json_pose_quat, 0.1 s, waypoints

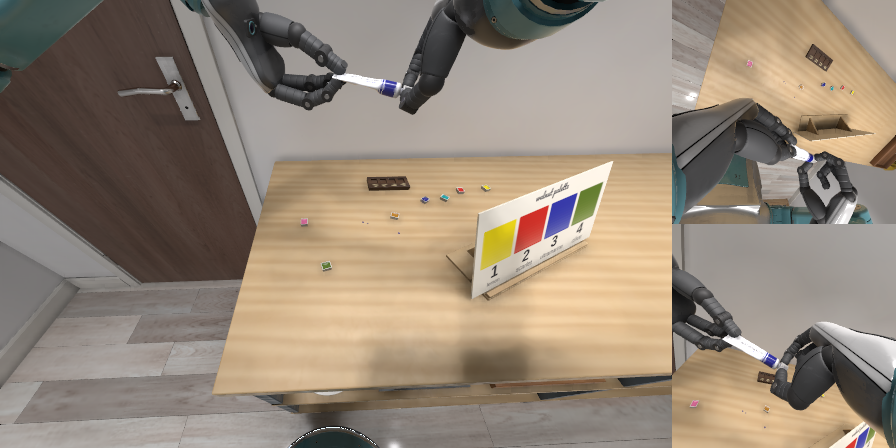R 520 -64 1104, 32 30 -90, 94 -23 25, 1, tips 18 35 106, 19 57 109, 6 45 63. L 536 22 1127, -20 -97 -14, -10 -13 99, 0, tips 15 -40 125, 24 -54 126, 7 -53 125. Base. Head 3 47. Camera 221 4 1201, 68 4 -73, 5 -100 0
{"right": {"position": [0.520, -0.064, 1.104], "rotation": [0.017, -0.753, -0.618, -0.223], "gripper": 0.001, "thumb": [0.018, 0.035, 0.106], "index": [0.019, 0.057, 0.109], "middle": [0.006, 0.045, 0.063]}, "left": {"position": [0.536, 0.022, 1.127], "rotation": [0.653, 0.749, -0.105, -0.043], "gripper": 0.000, "thumb": [0.015, -0.040, 0.125], "index": [0.024, -0.054, 0.126], "middle": [0.007, -0.053, 0.125]}, "base": [0.000, 0.000, 0.000], "head": [0.051, 0.820]}

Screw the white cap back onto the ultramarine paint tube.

{"right": {"position": [0.519, -0.064, 1.105], "rotation": [0.016, -0.755, -0.616, -0.224], "gripper": 0.000, "thumb": [0.020, 0.051, 0.096], "index": [0.021, 0.041, 0.098]}, "left": {"position": [0.535, 0.023, 1.128], "rotation": [0.654, 0.730, -0.195, 0.034], "thumb": [0.017, -0.056, 0.119], "index": [0.022, -0.046, 0.123], "middle": [0.006, -0.050, 0.123]}}
